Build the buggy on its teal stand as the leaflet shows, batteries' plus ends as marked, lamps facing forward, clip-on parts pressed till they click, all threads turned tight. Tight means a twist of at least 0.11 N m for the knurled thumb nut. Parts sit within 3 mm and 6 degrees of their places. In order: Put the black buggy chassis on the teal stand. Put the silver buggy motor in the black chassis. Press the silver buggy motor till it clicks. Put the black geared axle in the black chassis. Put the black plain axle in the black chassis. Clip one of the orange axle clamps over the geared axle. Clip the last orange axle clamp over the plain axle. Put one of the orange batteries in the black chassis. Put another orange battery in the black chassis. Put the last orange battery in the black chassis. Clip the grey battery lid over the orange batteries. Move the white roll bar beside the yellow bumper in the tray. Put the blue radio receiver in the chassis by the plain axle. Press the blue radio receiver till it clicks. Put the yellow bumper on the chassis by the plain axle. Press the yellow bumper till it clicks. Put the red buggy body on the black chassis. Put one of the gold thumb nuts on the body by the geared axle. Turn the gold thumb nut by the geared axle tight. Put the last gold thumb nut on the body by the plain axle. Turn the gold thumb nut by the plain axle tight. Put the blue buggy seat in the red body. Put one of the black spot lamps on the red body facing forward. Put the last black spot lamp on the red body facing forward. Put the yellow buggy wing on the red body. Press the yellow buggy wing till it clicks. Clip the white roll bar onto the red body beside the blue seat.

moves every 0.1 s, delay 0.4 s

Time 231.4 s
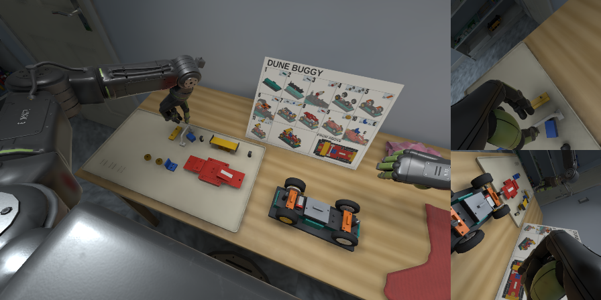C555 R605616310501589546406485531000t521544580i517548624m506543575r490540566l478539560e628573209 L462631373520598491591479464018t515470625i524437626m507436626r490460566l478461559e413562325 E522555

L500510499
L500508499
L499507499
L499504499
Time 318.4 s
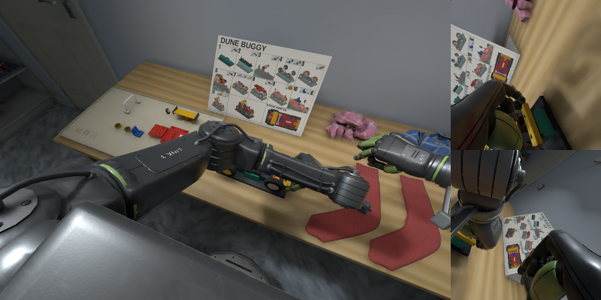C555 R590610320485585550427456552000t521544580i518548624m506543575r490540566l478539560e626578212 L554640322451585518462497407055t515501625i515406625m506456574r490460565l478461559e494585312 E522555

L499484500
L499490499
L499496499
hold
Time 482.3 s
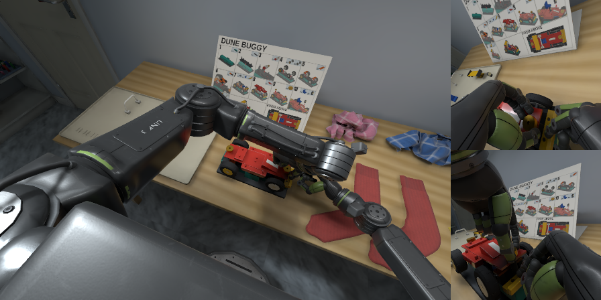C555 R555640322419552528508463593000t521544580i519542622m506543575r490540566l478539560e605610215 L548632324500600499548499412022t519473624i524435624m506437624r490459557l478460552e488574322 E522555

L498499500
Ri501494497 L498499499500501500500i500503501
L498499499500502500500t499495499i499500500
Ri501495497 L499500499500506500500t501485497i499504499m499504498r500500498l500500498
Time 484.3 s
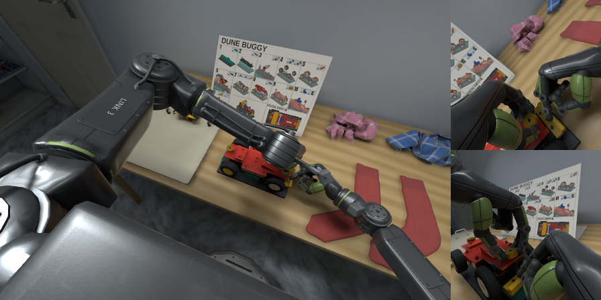C555 R555640322420552528508463593000t521544580i518541622m506543575r490540566l478539560e606609215 L549632325499600500435500424014t521470624i524438625m505443624r491459558l479459552e464561334 E522555

L500499499500456500500
L500499499500456500500i500501500
L499499499500457500500i500501500e532515484
L499499499501457500500t500499500
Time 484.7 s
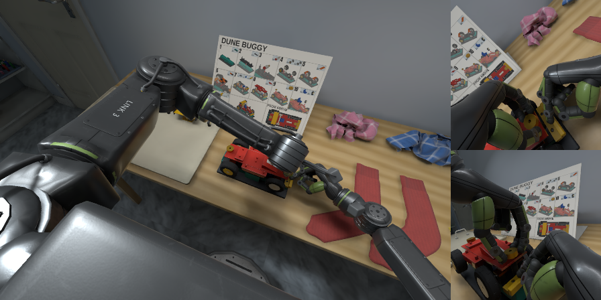C555 R555640322419552528508463593000t521544580i518541622m506543575r490540566l478539560e606609215 L549632324499600500461499408021t522474624i524435625m505440623r491460559l478460553e472564331 E522555

L499499499501460501500m501500500
L499500499500475501500
L499500500500491500500
Ri501495498
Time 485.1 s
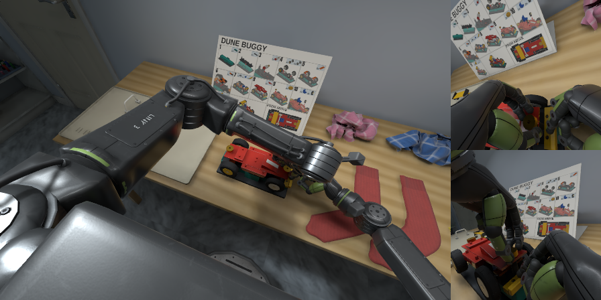C555 R555640322419552528508463593000t521544580i518541622m506543575r490540566l478539560e605609215 L548631324500600499532499405022t522474624i524435625m505439623r491460559l478460553e485571325 E522555

hold
Lt493501501i500503501m500499502r499500508l501501507
hold
Ri500496498 L499499499500501500500t494500500i500499500m500498501
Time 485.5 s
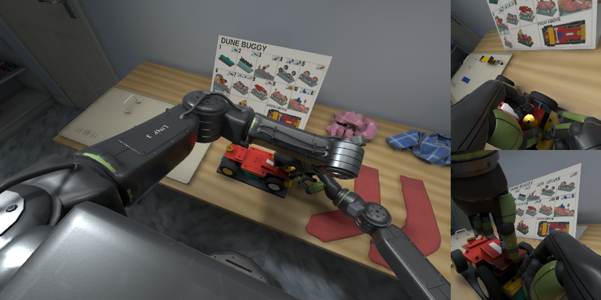C555 R555640322419552528508463593000t521544580i518541622m506543575r490540566l478539560e605609215 L548631324500600499552499415021t522474624i524435625m506439623r491460559l478460553e488574322 E522555

Ri500497498 L499500499500502500500t499490498i499502499m500502499r500499500l500500501
Ri500497498 L499500500500505500500t501478494i498509497m499509497r500500497l500500497
L500499500500523500500t502473491i498512496m499512495e487489510
L500499501500544500500r500500497
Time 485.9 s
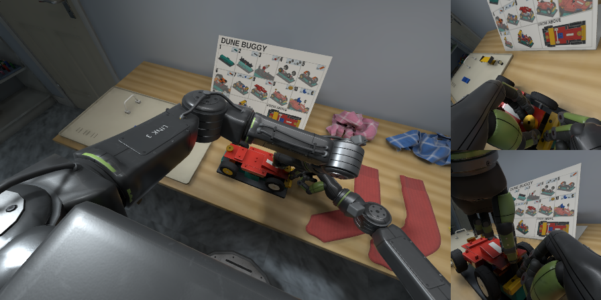C555 R555640322419552528508463593000t521544580i518541622m506543575r490540566l478539560e605609215 L548631324500600499552500414022t516475625i524437626m506438625r490460566l479461560e488573322 E522555

L500500501500554500500i499512496m500509496r500500497l501499497
L501500501500556499500t498477492e460479520
Ri500496498 L502500501499556499500t494477492m501506498r500500497
L502500500500553500500t492478492m501505498r500499497l500500498e461481513
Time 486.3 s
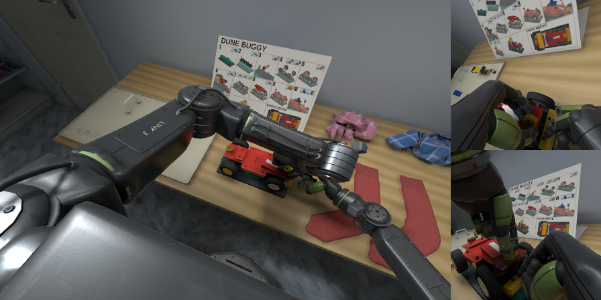C555 R554640322419552528508463593000t521544580i518542622m506543575r490540566l478539560e605610215 L548632324499600500520500402015t518470624i523438625m505442624r490460563l479461557e483570326 E522555

Ri500495498 L502500499500534500500t490479492m501504498l500500498
L502500499500514499500t487481493i499509497m500501499r500499497l500500498
Ri501496498 Lt483484494i499508498m500498500l500499498
Ri500497498 Lt484485495i499507498m501497501r500499498
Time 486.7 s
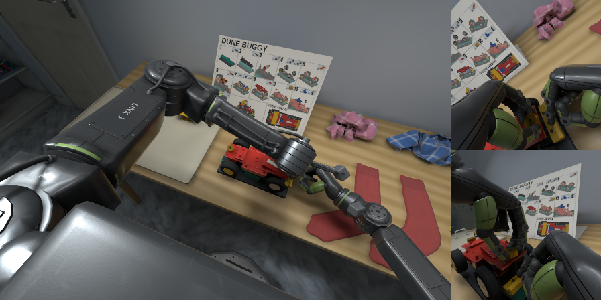C555 R555640322420553528508463593000t521544580i518541621m506543575r490540566l478539560e606609215 L548632325499600500440499420012t526469624i524438625m506446623r490460559l479460554e467561333 E522555

Lt484487496
Ri500497499 Li499507499r500498499l500499499
Li499508498m501501499
Lt492490497i500505498
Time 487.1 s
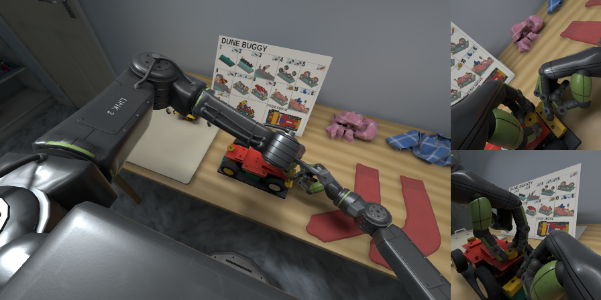C555 R555640322420553528508463593000t521544580i519540621m506543575r490540566l478539560e606609215 L548632324499600500436500423013t525469624i524437625m505445623r490459557l478459551e464560334 E522555

L499500502500498501500t498496499i500501499m500502499r500501500
Ri500497498 L499500502500497501500t501501500i500498500m500499500l500501501
L499500501500496500500t501503500i500496500m500497500
Ri499499499 L499499501t500504500i500494500m500495500
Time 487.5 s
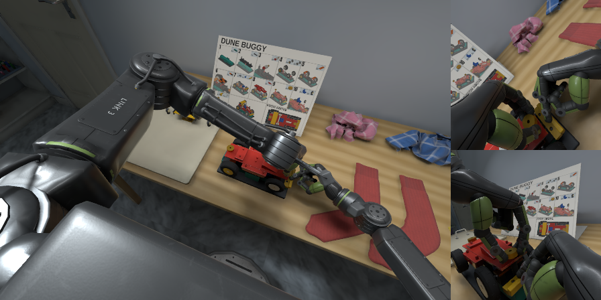C555 R555640322419552528508463593000t521544580i519540622m506543575r490540566l478539560e605609215 L549632324500600500436500424015t522470624i524438625m506440625r490457556l478458551e464561334 E522555

R501502498i499500500 L499496500500501500500t495507500i500494500m500490500r500501502l501501504
R501499498 L499490500500505500500t491507500r500501506l501501503
R501496498 L499482499t491504500i500497501l501501506
R502493499 L500478499t495500500
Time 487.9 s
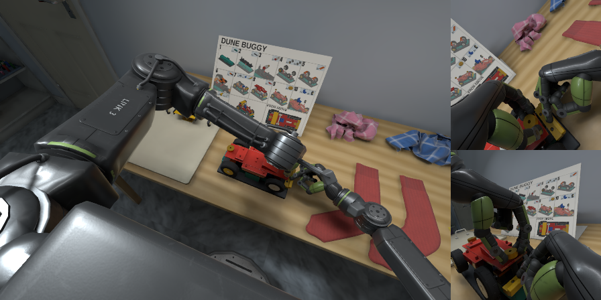C555 R555640322419552528508463593000t521544580i519540621m506543575r490540566l478539560e605609215 L549632324499600500439499421021t524473624i524435625m506438625r490458556l478459551e465561333 E522555

R505491497 L500485499r500500502l500500504
R509491495i498503501 L499494499r500500502l500500502
R511491494i498506503 Lt500499500
R511490495i499507503 Lr500500502
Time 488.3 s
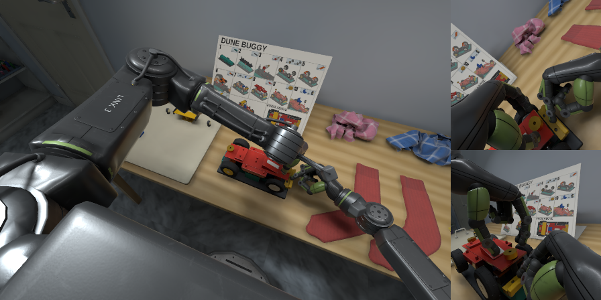C555 R555638321420553527508464593000t521544580i518541621m506543575r490540566l478539560e607608214 L549625324499600500435499424034t515478624i524430626m506430625r490459562l479461557e463557334 E522555

Lr500500502l500500501
R501497499
hold
hold
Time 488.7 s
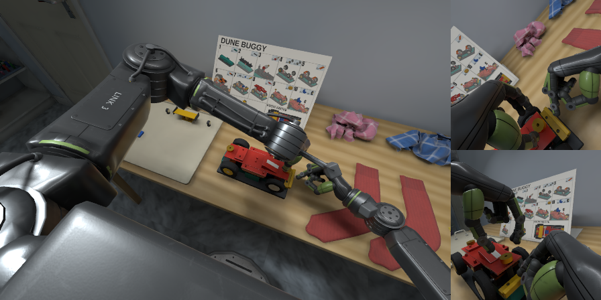C555 R560635320420553527508463593000t521544580i517546624m506543575r490540566l478539560e609605212 L548624324499600500435499424032t515477624i524430626m506429625r490460564l479461559e463556334 E522555

hold
R499488499
R499477499
R499472500
R499475500
R499484499
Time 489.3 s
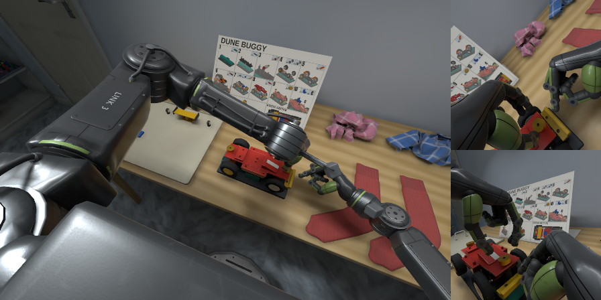C555 R560634319420553527508464593000t521544580i517548625m506543575r490540566l478539560e610604211 L548624324499600500435499424032t515477624i524430626m506429625r490460565l478461560e463556334 E522555

hold
hold
hold
B502503500
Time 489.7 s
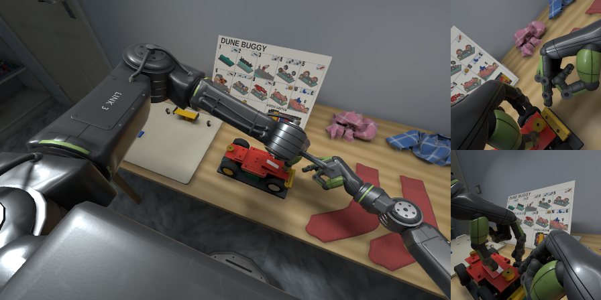C555 R560624319420553527507464593000t521544580i517548625m506543575r490540566l478539560e615598212 L548624324499600500435499424032t515477624i524430626m506429625r490460565l478461560e463556334 E522555

B506512500
R498499501 B513525500
B520538501
B524548501
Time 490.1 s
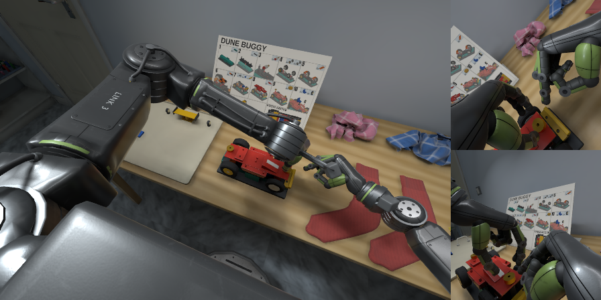C555 R560624319420553527508463593000t521544580i517548625m506543575r490540566l478539560e615598212 L548624324499600500435499424032t515477624i524430626m506429625r490460565l478461560e462556334 E522555

B527553501
B527553501
B525549501
B522542501
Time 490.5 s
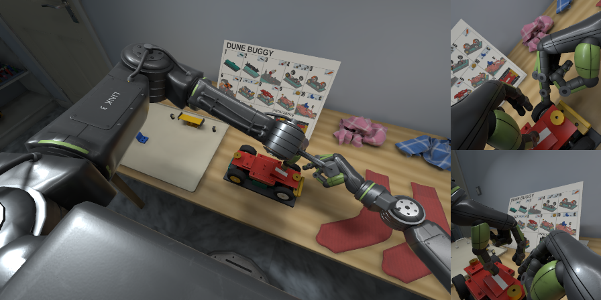C555 R560624320420553527507464593000t521544580i517548625m506543575r490540566l478539560e617598211 L547624325499600500436499424032t515477624i524430626m506429625r490460565l478461560e463556332 E522555

B517532500
B510519500
B503507500
hold
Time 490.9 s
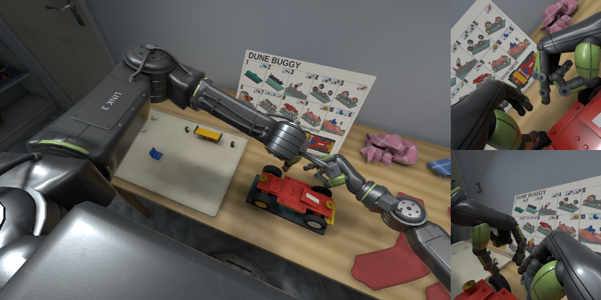C555 R561624319420554527507464593000t521544580i517548625m506543575r490540566l478539560e616598211 L549624324499600499435499424032t515477624i524430626m506429625r490460565l478461560e464556333 E522555

hold
hold
hold
hold
